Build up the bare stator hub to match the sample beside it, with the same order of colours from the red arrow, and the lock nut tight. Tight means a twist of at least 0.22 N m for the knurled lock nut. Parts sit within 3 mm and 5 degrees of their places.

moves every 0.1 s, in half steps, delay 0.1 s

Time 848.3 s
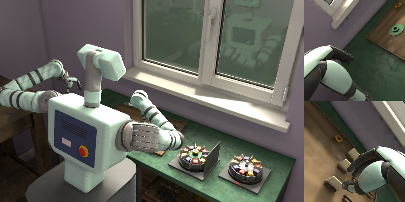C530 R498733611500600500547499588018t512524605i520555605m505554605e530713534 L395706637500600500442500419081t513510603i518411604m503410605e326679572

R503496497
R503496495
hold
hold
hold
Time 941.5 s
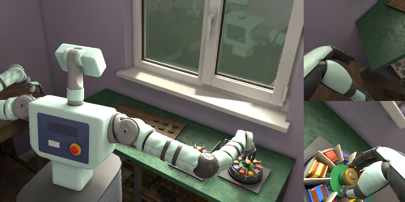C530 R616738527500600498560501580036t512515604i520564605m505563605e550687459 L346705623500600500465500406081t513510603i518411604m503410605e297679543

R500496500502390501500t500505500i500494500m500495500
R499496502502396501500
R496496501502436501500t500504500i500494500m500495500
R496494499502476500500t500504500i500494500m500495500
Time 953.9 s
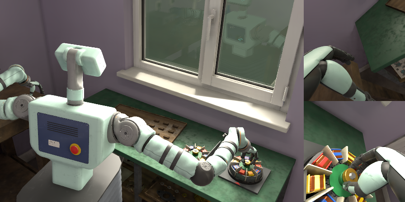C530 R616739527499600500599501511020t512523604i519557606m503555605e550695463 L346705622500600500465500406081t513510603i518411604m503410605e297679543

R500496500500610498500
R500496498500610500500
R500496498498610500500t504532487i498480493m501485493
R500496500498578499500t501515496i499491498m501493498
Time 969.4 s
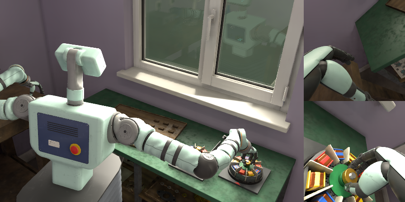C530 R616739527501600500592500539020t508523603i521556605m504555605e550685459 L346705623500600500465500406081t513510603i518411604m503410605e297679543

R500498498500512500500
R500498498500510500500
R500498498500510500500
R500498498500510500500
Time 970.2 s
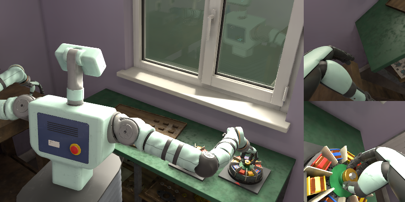C530 R616739527500600500597500525019t512523604i523555605m504555605e551685460 L346705623500600500465500406081t513510603i518411604m503410605e297679543

R500498498500510500500
R500498498500510500500i494480492
R500498498500512500500
hold
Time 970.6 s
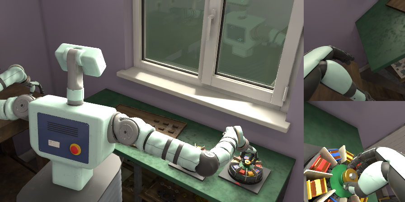C530 R616739527500600500598500518019t510523604i521555605m504556605e552684461 L346705623500600500465500406081t513510603i518411604m503410605e297679543

hold
R501498496500504500500
hold
hold
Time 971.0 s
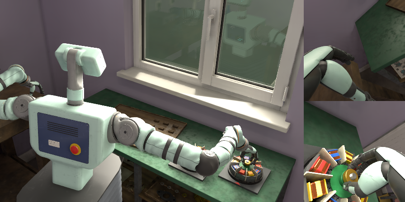C530 R616739527500600500599500517020t511523604i521555605m504556605e552684461 L346705623500600500465500406081t513510603i518411604m503410605e297679542

Rt506519494i498489497m501491496
Rt499500500i500499500m500499500
Rt500499500i500501500m500501500
Rt500499500i499502500m500501500
Rt501499500i499502500m500502500
Rt501498500i499502500m500503500
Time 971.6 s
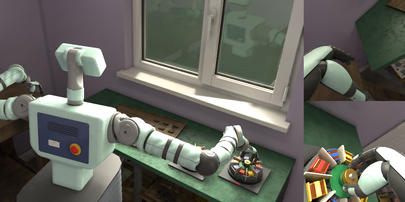C530 R616739527500600500599500516025t511520604i521558606m504557605e552684461 L346705623500600500465500406081t513510603i518411604m503410605e297679543

Rt501493500i500506500m500507500
Rt501493500i500507499m501505500
Rt501496500i500504500
Ri499500500m501501500
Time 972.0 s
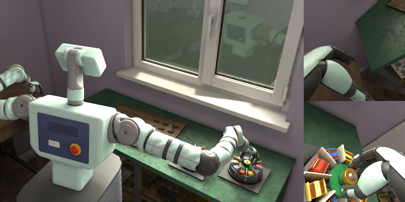C530 R616739527500600500599500516037t512514604i521564605m504563605e552684461 L347705623500600500465500406081t513510603i518411604m503410605e297679543

Rt501501500
Rm501500500
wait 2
Rt500505500i500495500m500495500
hold
Ri500495500m500495500
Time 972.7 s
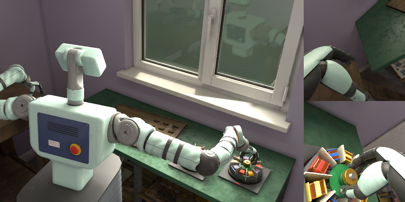C530 R616739527500600500599500516032t513517604i520561605m505561605e552684461 L346705623500600500465500406081t513510603i518411604m503410605e297679543

Rt500503500i500495500m500495500
Rt500503500i500495500m500495500
Rt500503500i500500499m500495500
Rt500506499i500496499m500497499
Rt502521494i499489497m499491496
Rt504533486i498482494m499485492
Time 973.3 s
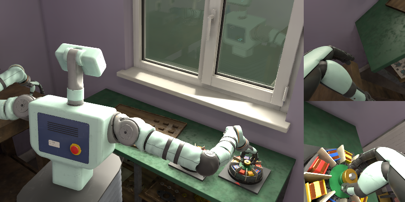C530 R616739527500600500599500516022t513521604i520557605m505556605e552684461 L347705623500600500465500406081t513510603i518411604m503410605e297679543

Rt504535484i497481493m499483492
Rt504535483i497479492m500482491
Rm500482492
hold
hold
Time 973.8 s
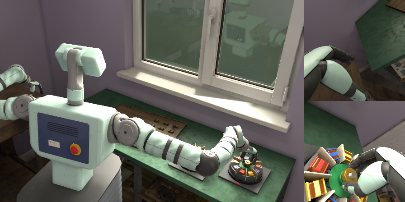C530 R616739527500600500599500516020t513522604i522556605m506555605e552684461 L347705622500600500465500406081t513510603i518411604m503410605e297679543

hold
R500494500
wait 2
R499496502t505535483
R499496504
R499494504500502500500
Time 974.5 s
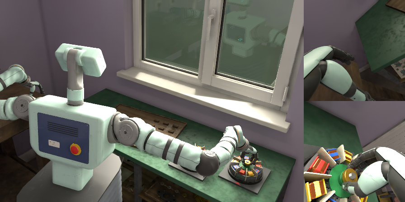C530 R616739527500600500599500516020t513522604i522555605m506555605e552684462 L346705622500600500465500406081t513510603i518411604m503410605e297679543

R499494502500506500500
R499496502500508500500
R499496502500510500500
R499494502502510500500t507536483i495481493
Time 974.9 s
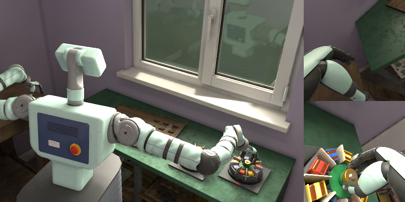C530 R616739527500600499599500511020t511522604i522554605m506555605e553684463 L347705622500600500465500406081t513510603i518411604m503410605e297679543

R499494502502510500500
R498496500500508500500
R498496500500508500500t510536482
R499496502500510500500
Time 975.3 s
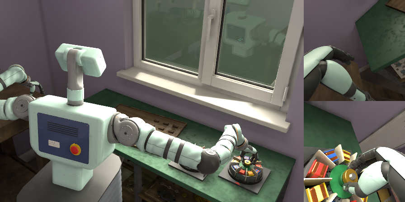C530 R616739527500600500600500504020t510522604i520555605m506555605e553684464 L347705622500600500465500406081t513510603i518411604m503410605e297679543

R499496502500510500500
R499496502500510500500
R498496500500510500500
R498496500502510500500
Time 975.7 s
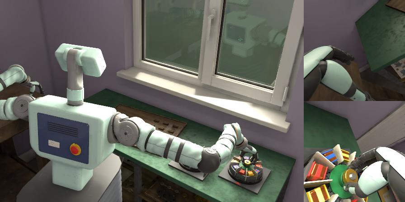C530 R616739527500600499600500497020t509522604i520555605m507555605e554684465 L347705622500600500465500406081t513510603i518411604m503410605e297679543

R498496500502510500500
R498496500500510500500t513536482m498481491
R498496500500510500500
R498496500500510500500
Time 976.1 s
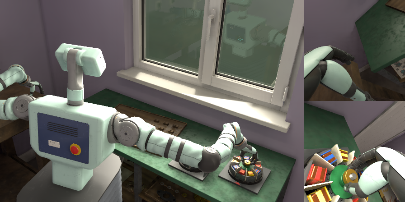C530 R616739527501600499600499490020t508522604i521554605m508556605e554684466 L347705622500600500465500406081t513510603i518411604m503410605e297679543

R499496502500510502500t515536481m496480490
R499496502500510502500
R498496500502512500500
R498496500500512500500
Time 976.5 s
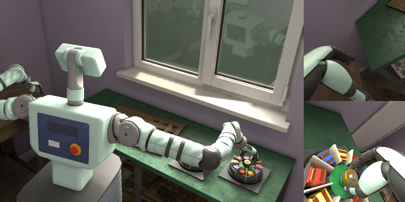C530 R616739527500600499599500484020t508522604i521554605m508556605e555684468 L347705622500600500465500406081t513510603i518411604m503410605e297679543

R499496502500510500500t517537481i496481492
R498496500500510500500
R498494500500512500500
R498496500500512500500
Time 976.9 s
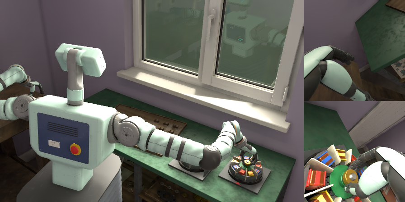C530 R616739527500600499597500477020t507522604i519554605m508556605e555684469 L347705622500600500465500406081t513510603i518411604m503410605e297679543

R498496500502512500500t519538480
R498494500502512501500
R498496500500512502500
Rm496479489
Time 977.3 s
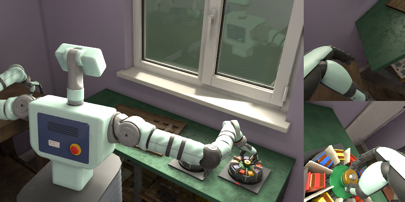C530 R616739527500600500596500471020t507522604i519554605m508556605e556684470 L347705622500600500465500406081t513510603i518411604m503410605e297679543

R498496500500506500500
hold
R499494502m501484492
R498496500500500500500m502486494
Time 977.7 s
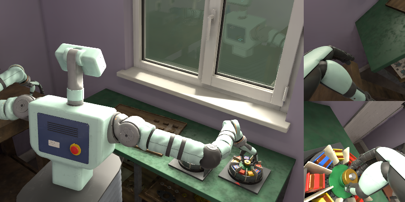C530 R616739527500600499595500469019t507522604i519555605m502553604e556684471 L347705622500600500465500406081t513510603i518411604m503410605e297679543

hold
R499496502t519537480m500485492
hold
hold
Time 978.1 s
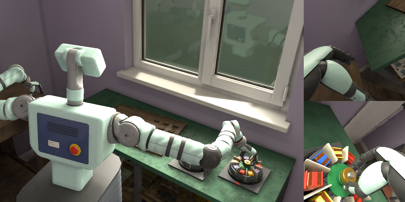C530 R616739526500600499595500470019t512522604i518556605m505552604e556684470 L346705622500600500465500406081t513510603i518411604m503410605e297679543

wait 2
Rt510522492i500488496m499492496
Rt501502500i500499500m500499500
Rt500499500i500501500m500501500
Rt501499500i499501500m500502500
Rt503499500i499502500m500502500
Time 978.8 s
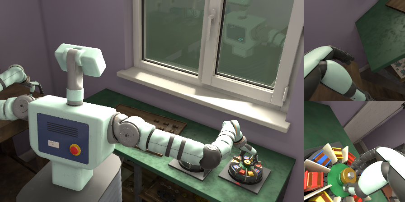C530 R616739527500600499595500470023t509520604i518558606m505554605e556684470 L346705622500600500465500406081t513510603i518411604m503410605e297679543

Rt503499500i500502500m501501500
Rt502493500i500508500m501507500
Ri501506500m501508500
Rt501496500i502503499m500508499
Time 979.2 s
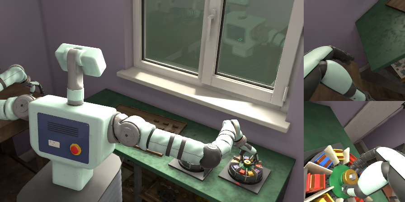C530 R616739528500600499595500469033t512516604i518563606m506560605e556684471 L346705623500600500465500406081t513510603i518411604m503410605e297679543

Rt501500500m499503500
Rt500501500i501499500m499500500
Rt500501500
Rt500501500
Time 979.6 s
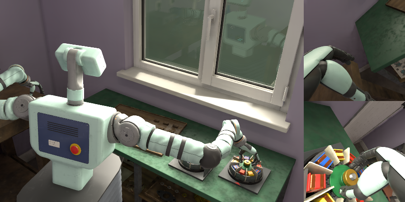C530 R616739527500600499595500469036t513515604i520564605m505564605e556684471 L346705623500600500465500406081t513510603i518411604m503410605e297679542

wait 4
R499498496500502500500
hold
R500498498502502500500
hold
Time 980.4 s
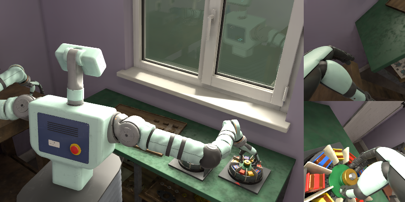C530 R616739527500600499595500468036t513515604i520564606m505564605e556684471 L346705623500600500465500406081t513510603i518411604m503410605e297679543

hold
R498476500
R496454501t500497500i500503500m500503500
R485438498t500493500i500507500m500507500
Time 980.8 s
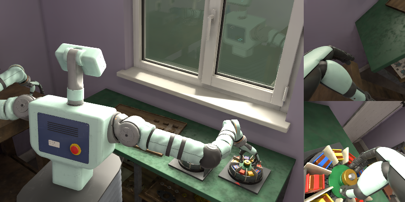C530 R616736527500600500595500468036t513515604i520564606m505564605e556681470 L347705623500600500465500406081t513510603i518411604m503410605e297679543

R471430493
R465424490
R465424490
R467424490
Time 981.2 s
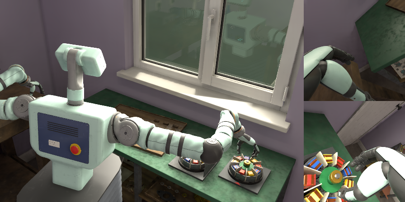C530 R610721526501600500595500468049t513508604i520570606m505571605e555673465 L346705623500600500465500406081t513510603i518411604m503410605e297679542

R467424490
R465424490
R469430491
R480456495
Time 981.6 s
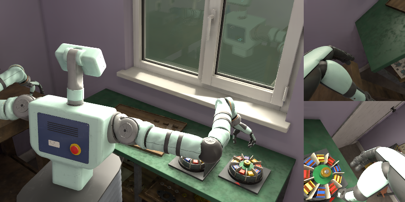C530 R603705524501600501595500468050t513508604i520571606m505571605e553670462 L346705623500600500465500406081t513510603i518411604m503410605e297679543

hold
hold
hold
hold
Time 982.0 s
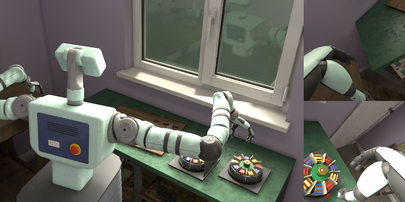C530 R602702524500600500595500468050t513508604i520571606m505571605e553669462 L346705623500600500465500406081t513510603i518411604m503410605e297679543

hold
hold
hold
R500496498
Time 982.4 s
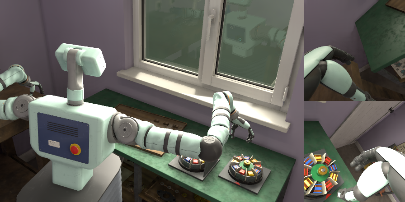C530 R602702524500600500595500468050t513508604i520571606m505571605e553669462 L346705623500600500465500406081t513510603i518411604m503410605e297679543

hold
hold
hold
hold
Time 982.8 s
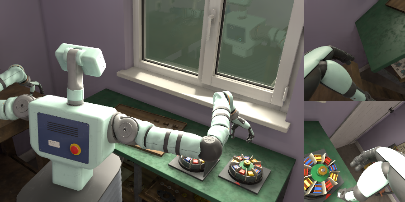C530 R602702524500600500595500468050t513508604i520571606m505571605e553669462 L346705623500600500465500406081t513510603i518411604m503410605e297679543

done
